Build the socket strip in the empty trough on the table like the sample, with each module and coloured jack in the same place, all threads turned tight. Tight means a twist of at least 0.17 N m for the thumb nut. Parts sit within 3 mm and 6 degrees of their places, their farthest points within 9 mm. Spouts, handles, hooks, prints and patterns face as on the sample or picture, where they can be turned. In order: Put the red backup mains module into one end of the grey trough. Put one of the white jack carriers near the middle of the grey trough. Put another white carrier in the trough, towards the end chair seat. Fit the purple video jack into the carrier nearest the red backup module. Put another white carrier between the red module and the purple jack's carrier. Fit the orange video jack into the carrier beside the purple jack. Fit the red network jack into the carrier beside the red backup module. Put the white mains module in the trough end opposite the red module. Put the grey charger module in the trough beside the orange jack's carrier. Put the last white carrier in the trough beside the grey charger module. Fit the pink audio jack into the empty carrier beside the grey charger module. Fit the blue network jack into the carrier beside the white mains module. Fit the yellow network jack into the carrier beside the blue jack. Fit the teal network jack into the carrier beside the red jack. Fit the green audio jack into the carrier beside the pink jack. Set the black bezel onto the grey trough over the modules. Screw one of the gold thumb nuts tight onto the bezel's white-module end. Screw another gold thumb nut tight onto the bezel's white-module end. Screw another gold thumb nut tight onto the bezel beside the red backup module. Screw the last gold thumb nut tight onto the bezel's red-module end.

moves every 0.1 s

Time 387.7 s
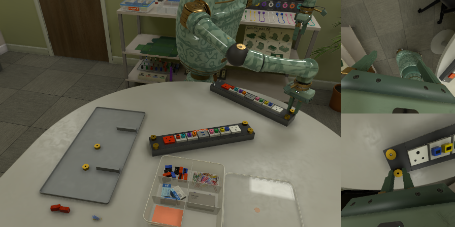C537 R640680494500600500444500583023e568616506 L677635609500600500434500425110e679592681

R500500501500555500500
R500499501500548500500e499510504
R500499501500539499500
R500499501500523499500
hold
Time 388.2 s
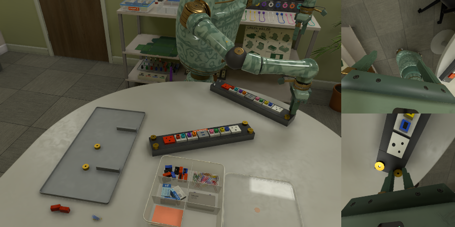C537 R640680494501600500518500598023e568620507 L677635609500600500434500425110e679592681

hold
hold
R500499501500485500513
R499499501500470500500
R499499500500456500500
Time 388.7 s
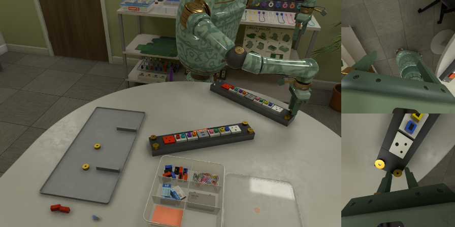C537 R640680494500600500505500600036e568619507 L677635609500600500434500425110e679592681

R499500499500447500500
R500500499500444500500
R499499500500443500500
R499499500500442500500
R500499500500443500500
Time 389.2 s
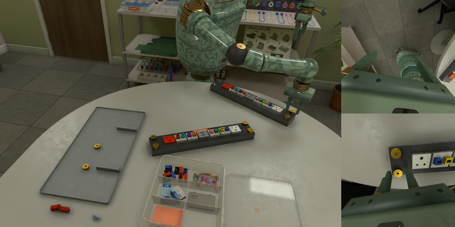C537 R639680494500600500413500549036e568615505 L677635609500600500434500425110e679592681

R500499501500443500500
R500499501500443500500
R499500500500443500500
R500499500500443500500
R499499500500443500500
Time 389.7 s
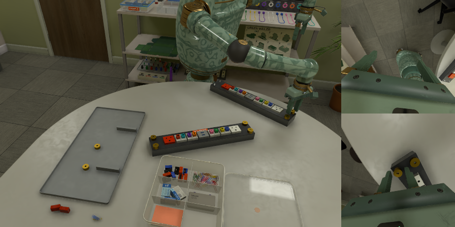C537 R640680494500600500415500448036e569611505 L677635609500600500434500425110e679592681

R500499501500443500500
R500499500500442500500
R500500500501442500500
R499499500501443500500
R499499501500443500500
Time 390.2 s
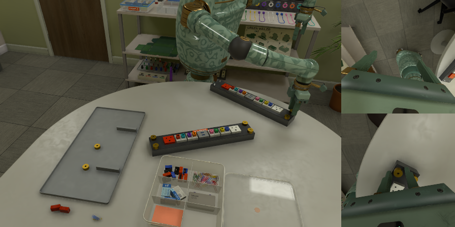C537 R640680494500600500504500400036e570608504 L677635609500600500434500425110e679592681

R500500500500442500500
R501499500500443500500
R500499500500443500500
R500500500500444500500
R500499501500451500500
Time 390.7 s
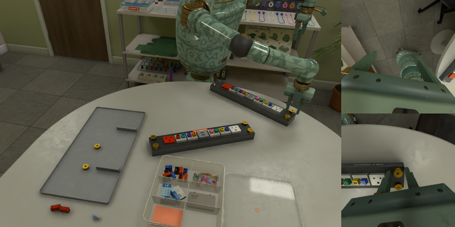C537 R640680494500600500590500455036e570606505 L677635609500600500434500425110e679592681

R500499501500461500500e500501500
R500499500500477500500
R499500500
hold
hold
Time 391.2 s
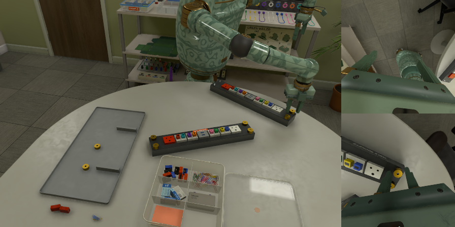C537 R640680494501600500600499491036e570606504 L677635609500600500434500425110e679592681

R499500500500514500479
R499500499500530500500
R499499499500544500500
R499499500500553500500
R499500501500556500500
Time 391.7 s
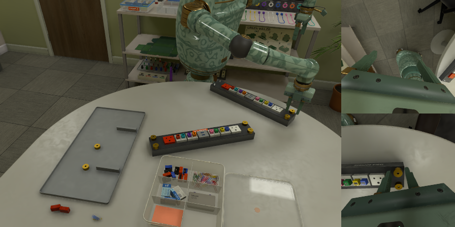C537 R640680494500600500577500436036e570607504 L677635609500600500434500425110e679592681

R499500501500557500500
R499500501500557500500
R499500501500558499500
R499500501500558500500
R499499501500557500500
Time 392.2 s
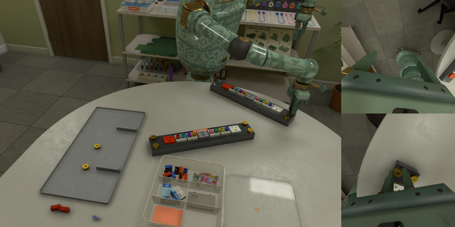C537 R640680494501600500481501402023e569609504 L677635609500600500434500425110e679592681

R500499501500557500500
R500499501500558500500
R500499500500557500500
R499499500500557500500e499509502
R499499500500558500500
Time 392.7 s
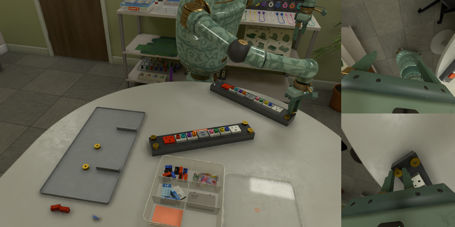C537 R640680494501600500405501469023e568612505 L678635609500600500434500425110e679591681

R499499500500558500500
R499499500500558500500
R499499500500557500500
R499499500500557500500
R499499500500558500500
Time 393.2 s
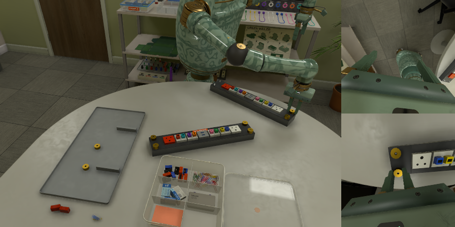C537 R640680494501600500427500568023e568616506 L678635609500600500434500425110e678591681

R499499500500558500500
R499499500500556500500
R499499500500549500500
R499499500500539500500
R499499500500523500500
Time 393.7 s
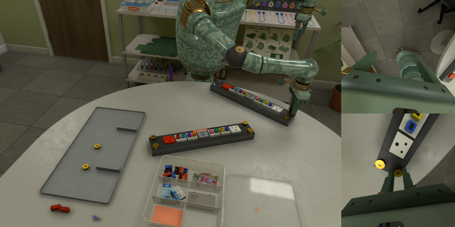C537 R640680494501600500512500599023e568619507 L678635609500600500434500425110e678591681

hold
hold
hold
R499498501500485500513
R499498501500469500500
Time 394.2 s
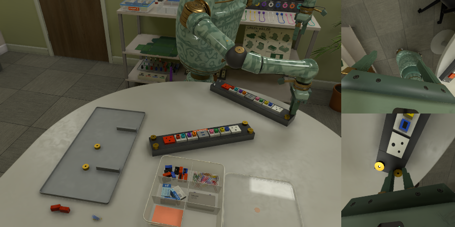C537 R640680494501600500512500599023e568619507 L678635609500600500434500425110e678591681

R499499501500455500500
R500499501500446500500
R500499500500442500500
R500499500500442500500
R499499500500442500500
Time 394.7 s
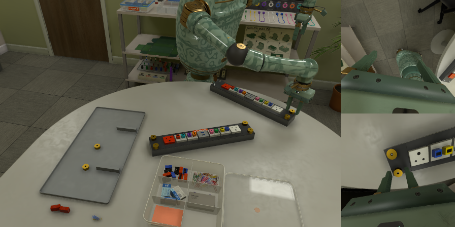C537 R640680494501600500425500566036e568615505 L677635609500600500434500425110e678591681

R499500501500442500500
R500499500500443500500
R500499500500442500500e501497499
R500499500500441500500
R499500500500442500500
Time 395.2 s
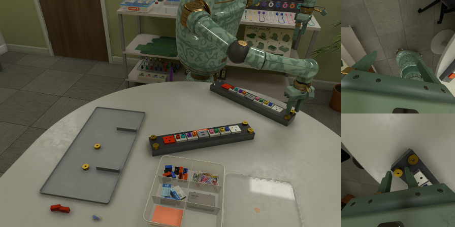C537 R640680494500600500406500465036e569612505 L677635609500600500434500425110e679592681

R499499500500442500500
R499500501500442500500
R500499500500442500500
R500499500500442500500
R500499500500442500500
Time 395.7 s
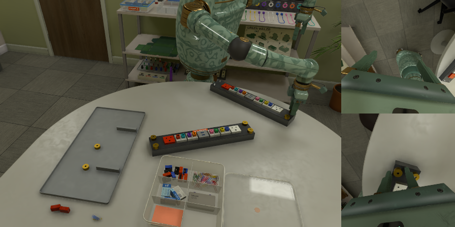C537 R640680494500600500487500401036e569609504 L677635609500600500434500425110e679591681

R500499501500442500500
R499500501500442500500
R500500500500442500500
R500499499501442500500
R500499500501443500500
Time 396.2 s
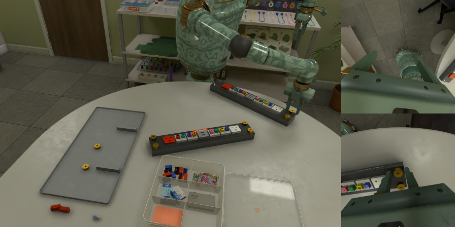C537 R640680494501600500582500442036e570606504 L677635609500600500434500425110e679591681

R499499500500451500500
R499499500500461500500
R500499500500477500500
R500500500
hold
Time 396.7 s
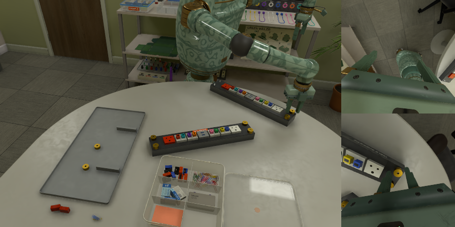C537 R640680494501600500600499497036e571605504 L677635609500600500434500425110e679591681

R499500500500500500500
hold
R499499500500503500479
R500499501500515500500
R500499501500529500500
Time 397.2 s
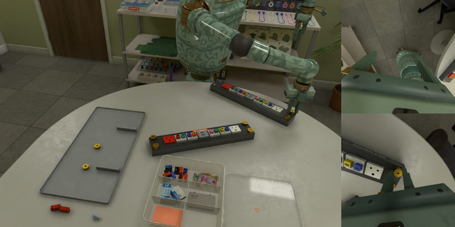C537 R640680493501600500598500482023e570605504 L677635609500600500434500425110e679591681

R499499501500543500500
R499499501500553500500e498507500
R499499501500557500500
R499499501500558500500
R500499501500558500500
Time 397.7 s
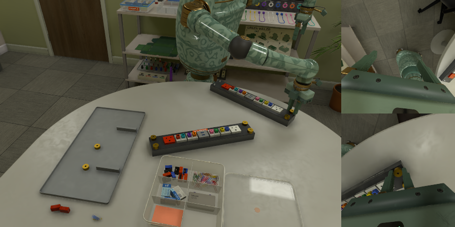C537 R640680494500600500539500408023e570608505 L677635609500600500434500425110e678591681

R500499501500559500500
R500499501500559500500
R500499501500558500500
R500499501500558500500
R500499500500558500500
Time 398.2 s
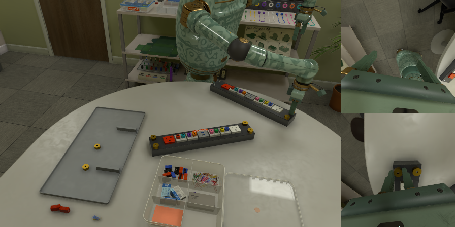C537 R640680494500600500436501423023e569610505 L677635609500600500434500425110e678591681

R500498500500559500500
R500498500499558500500
R500498500499558500500
R500498500500558500500
R500498500500558500500e498509501
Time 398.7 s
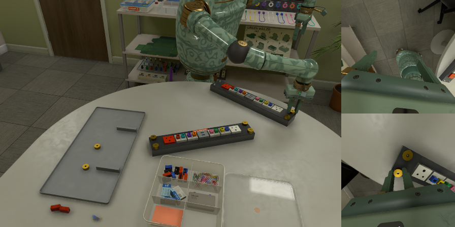C537 R640680494500600500402500520023e569613505 L677635609500600500434500425110e678591681

R500498500500558500500
R500498500500558500500
R499498501500558500500
R499498501500558500500
R499498501500557500500
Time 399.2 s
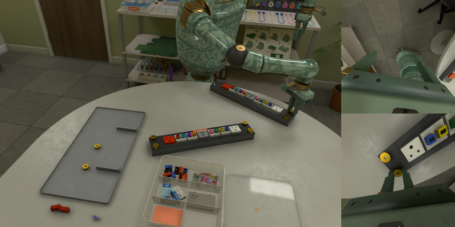C537 R640680494500600500472500596023e568617506 L678635609500600500434500425110e679592681

R499498501500550500500
R499498501500540500500
R499498501500523500500
hold
hold
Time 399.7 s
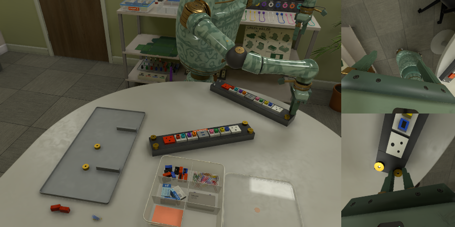C537 R640680494500600500519500598023e568619507 L678635609500600500434500425110e679592681

hold
R499498501500485500513
R499498501500469500500
R499498501500455500500
R499500500500446500500
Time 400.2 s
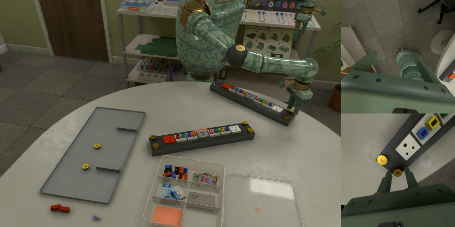C537 R640680494500600500469500595036e568618506 L677635609500600500434500425110e679592681

R499500500500443500500
R500499500500442500500
R500499500500441500500
R500499500500441500500
R499499500500441500500
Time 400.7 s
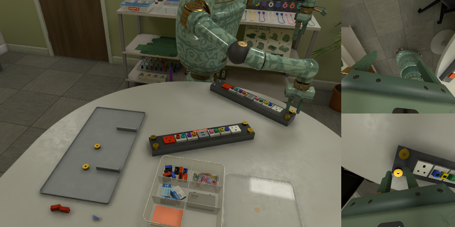C537 R640680494500600500401500517036e569613505 L677635609500600500434500425110e679592681

R499500500500441500500
R500499500500441500500
R500499501500441500500
R499499501500441500500e499498499
R499500500500441500500
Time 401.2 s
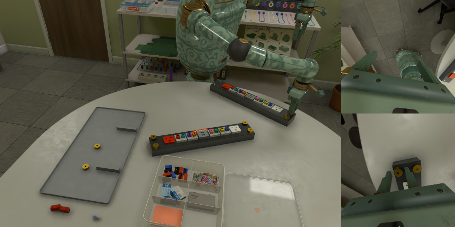C537 R639680494500600500441500420036e569610504 L677635609500600500434500425110e679592681

R499500500501442500500
R500499500501442500500
R500499500500441500500
R500499500500441500500
R499500501500442500500
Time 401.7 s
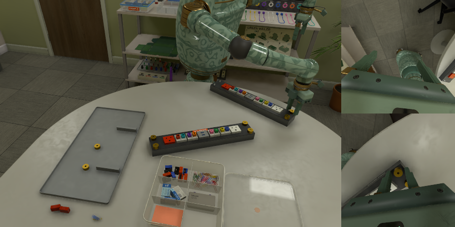C537 R640680494500600500544500410036e570608504 L677635609500600500434500425110e679592681

R500500500500442500500
R500499500500441500500
R500499501501442500500
R499499500501450500500
R500500500500460500500
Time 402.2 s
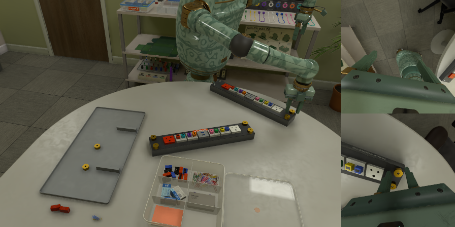C537 R640680494500600500598500482036e570605504 L677635609500600500434500425110e679592681

R500500500500477500500
R500499500500492500500
R499499500
hold
R499500500500503500479
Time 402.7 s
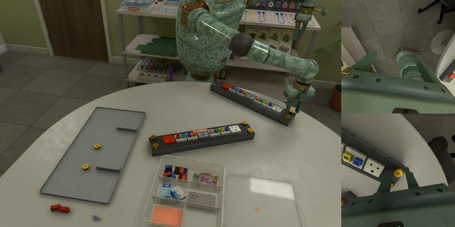C537 R640680494500600500600500502036e570605504 L677635609500600500434500425110e679592681

R500499500500515500500
R500499500500529500500
R499499501500544500500
R499499501500554500500
R499499501500558500500
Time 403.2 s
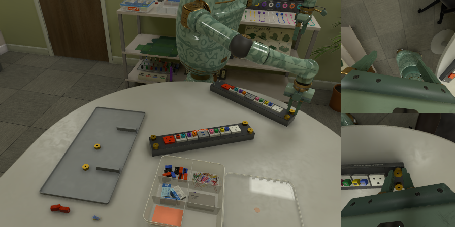C537 R640680494500600500577500436022e570606504 L678635609500600500434500425110e679592681

R499498501500559500500
R499498501500559500500e498507500
R499498501500559500500
R499498501500559500500
R499498501500559500500
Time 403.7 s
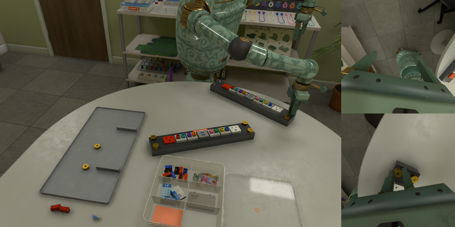C537 R640680494501600500478500402022e569609504 L678635609500600500434500425110e678591681

R499498501500559500500
R499498501500559500500
R500498501500559500500
R500498501500559500500
R500498501500559500500
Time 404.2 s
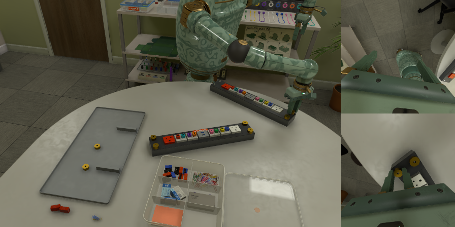C537 R640680494501600500403501476022e569612505 L677635609500600500434500425110e679591681

R499498501500558500500
R499498501500558500500
R499498501500559500500
R500498501500559500500e500509503
R500497501500559500500
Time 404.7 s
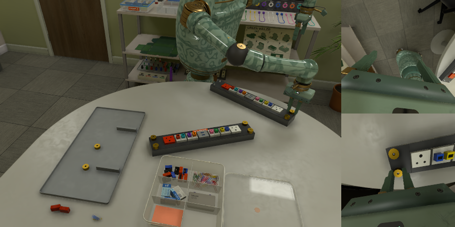C537 R640680494500600500434500575022e568615505 L677635609500600500434500425110e679591681

R500497501500558500500
R500497501500558500500
R500497501500551499500
R500497501500540499500
R500497501500523500500
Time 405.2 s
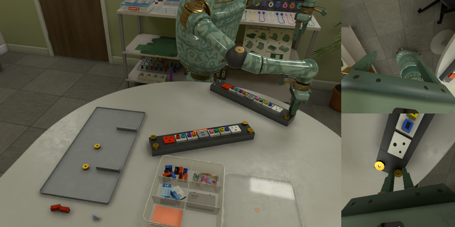C537 R640680494500600500517500599022e568619507 L677635609500600500434500425110e679591681

R500497501500508500500
hold
hold
R499497501500485500513
R499498501500468500500
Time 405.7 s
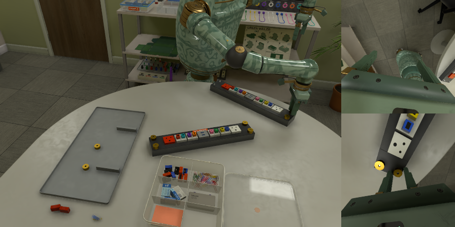C537 R640680494500600500505500600035e568619507 L677635609500600500434500425110e679591681

R499498500500454500500
R499500500500445500500
R499500500500442500500
R499500500500441500500
R499499500500440500500
